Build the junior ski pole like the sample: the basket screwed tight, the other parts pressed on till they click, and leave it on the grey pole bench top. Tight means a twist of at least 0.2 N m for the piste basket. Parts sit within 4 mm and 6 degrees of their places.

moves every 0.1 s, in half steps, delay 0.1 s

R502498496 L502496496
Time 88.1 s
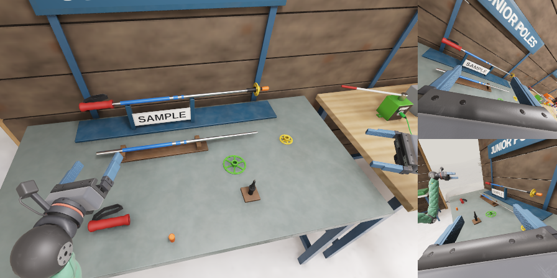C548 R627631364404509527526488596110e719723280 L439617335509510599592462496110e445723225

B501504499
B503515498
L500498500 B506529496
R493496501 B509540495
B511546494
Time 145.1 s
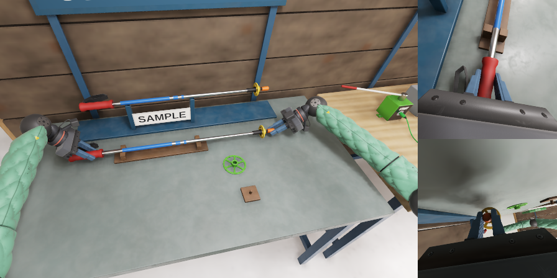C548 R576689433419556482521500402018e682660330 L394689393556582512521500402029e389649262

R478496491 L526494501
R479496492 L524494501
R481496493 L523496502
R489496495 L515496501
hold
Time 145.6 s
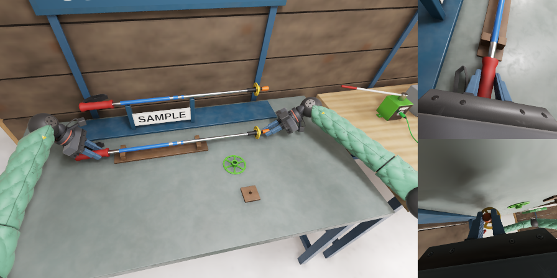C548 R570689432419556482522500402018e679661331 L400689395556582512521500402029e389650262

R501496498
hold
hold
hold
R504496497
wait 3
R497496496 L507496499
R493496497 L511496501
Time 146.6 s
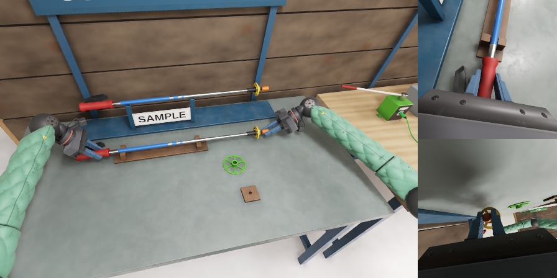C548 R570689432419556482521500402018e679661331 L400689395556582512521500402029e389650262

R491496496 L513496500
R487496494 L515496501
R484496492501500503500 L517494502
R480496490 L521496503
R480496490 Le510506520
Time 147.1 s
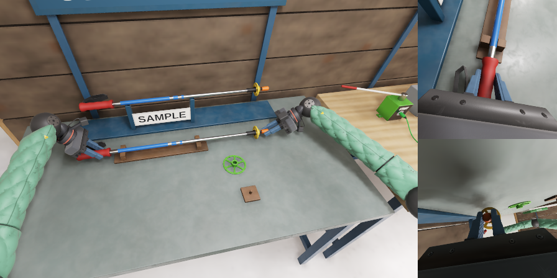C548 R570689432419556483521500402018e679661331 L401688395555582512521500402029e389650262

L521498502
hold
hold
hold
R474498490 L524500505
R471496491 L526500506
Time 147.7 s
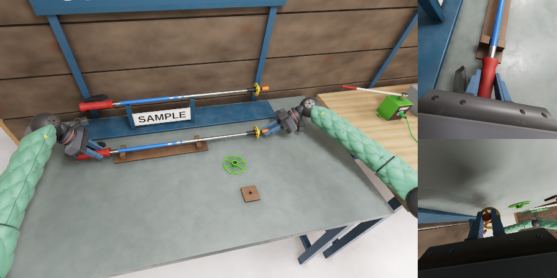C548 R570689432419556483521500402018e680661331 L401688395555583512521500402029e389649262

hold
R472496489 L527498504501500498500
hold
hold
hold
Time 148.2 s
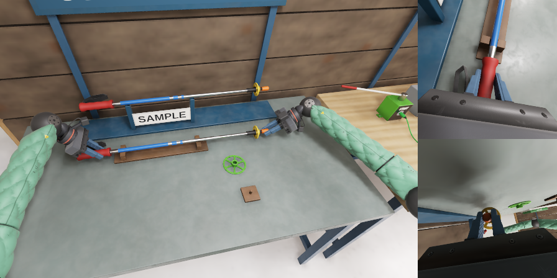C548 R570689432419556483521500402018e679661331 L401688395555583512522500402029e389649262

R482498491 L519502502
R490498493 L511502501
R498500495 L504500500
R504498497 L501496498
R505496498 L499496497
R505496498 L499496497
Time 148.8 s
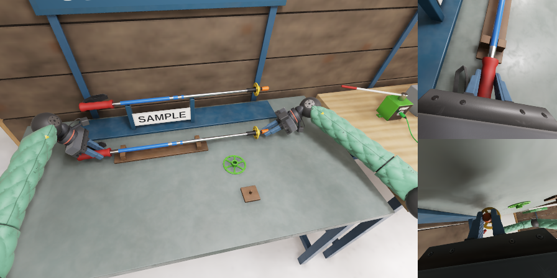C548 R570689432419556483521500402018e679661331 L401689395555583512521500402029e389649262

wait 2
R501490498 L503490499
R499482497 L505482498
R500468491 L507468495
R500460482 L510460485
R504458464 L514460467
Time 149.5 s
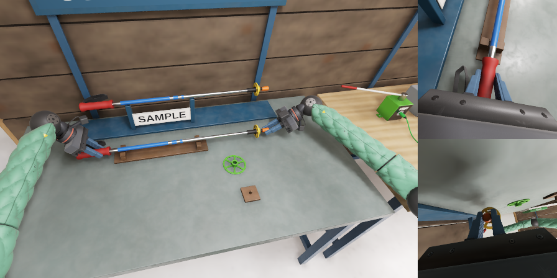C548 R570686431419556483521500402018e680660331 L401685394555583512521500402029e389648262

R508464446 L516464448
R512474426 L521476428
R514482411 L524486414
R517488401500498500500 L524492405
R517490400 L525494403501500498500
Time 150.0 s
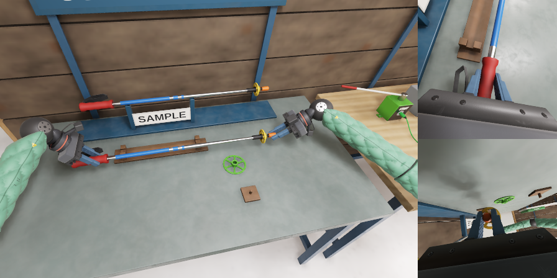C548 R574680415419556483521501402018e694659325 L405680378555582512521500402029e383641247

R517492401 L525496403
R517494401 L526496404499500497500
R517494401 L526496406
R515498409500500500500 L524502414
R512512426 L520514427
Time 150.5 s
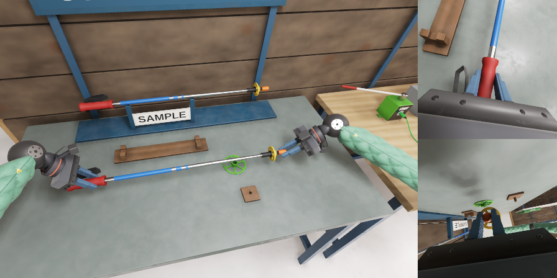C548 R579678391419557483521501402018e712660314 L410680355556582512521500402029e378625223

R507528444 L515528445
R503542466 L510540469
R499546484 L507546486
R499540493 L504540495501500498500
R500530496 L504528497
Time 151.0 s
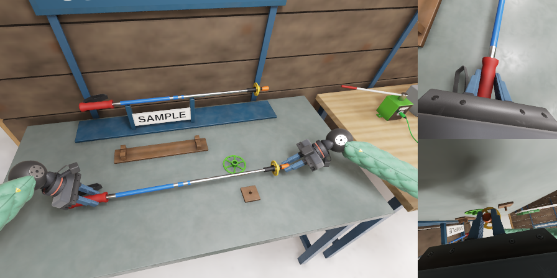C548 R581687382420557483521500402018e720663307 L412690345556582512521500402029e378617214

R502516496 L504514497
R502508496 L502506496
R501502498
L501498498
hold
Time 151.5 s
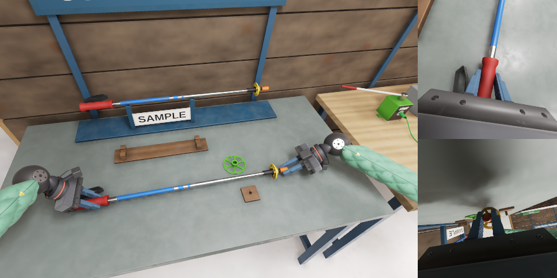C548 R581691381420557483521500402018e720666306 L412693345556582512521500402029e378617214

hold
R503498499500500500520 L503498499501500498517
hold
hold
R502496496
R505494498 L499492497
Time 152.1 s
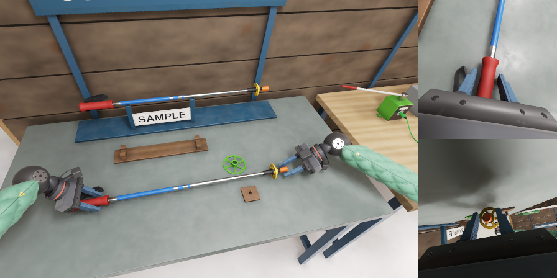C548 R581691382420557483521500402038e719666306 L412694345557581512521500402046e378618215

R512488499 L497486496
R521478502 L493478497
R531466504 L487468494
R539448506 L479454492
R541426507 L475440492
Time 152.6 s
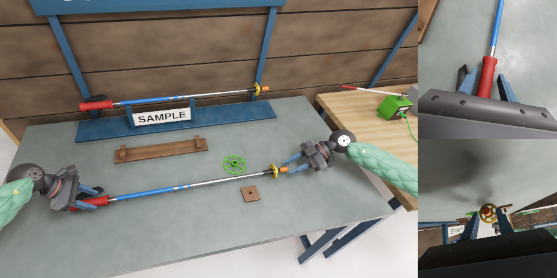C548 R586686383420557483521500402038e721664305 L410689344557581512521500402046e378616214

R539410506 L475426492
R531408504 L478414494
R522418504 L483410494
R514440502 L487414494e498512508
R509464500 L491432496
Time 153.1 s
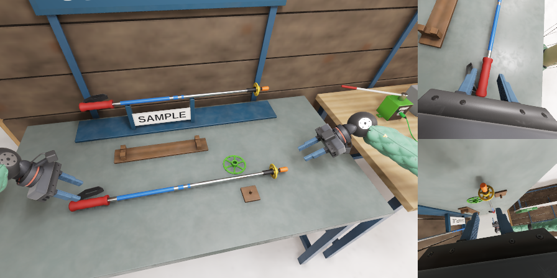C548 R593666384420557483521500402038e726655304 L404670343557581512521500402046e379613210

L496452498
R503494499 L499474497
L501486498
hold
L502496496
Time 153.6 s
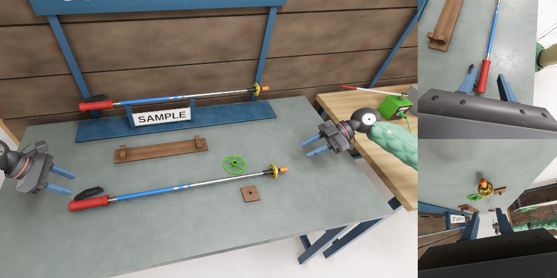C548 R594663385420557483521500402038e726653305 L403661343557581512521500402046e379613209

hold
hold
hold
hold
hold
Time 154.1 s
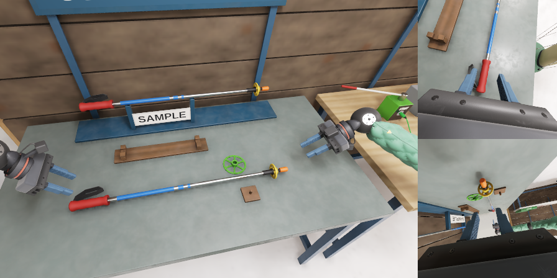C548 R594663384420557483521500402038e726653305 L403661343557581512521500402046e379613209

hold
hold
hold
hold
hold
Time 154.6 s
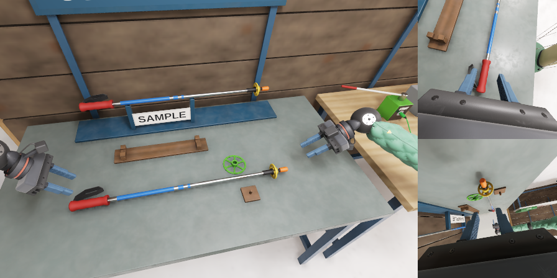C548 R594663385420557483521500402038e726653305 L403661343557581512521500402046e379613209

done
